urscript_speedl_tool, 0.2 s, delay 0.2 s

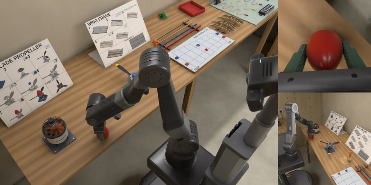R -180 1033 659, 0 100 0, 0 0 -100, 62. Base. Camera 1068, 0 75 67, 100 0 0

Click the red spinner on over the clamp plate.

speedl(in_tool([0.102, -0.214, -0.127, 0.00, 0.00, 0.00]), a=5)
rq_move(133)
set_base([0.000, 0.000, 0.00])
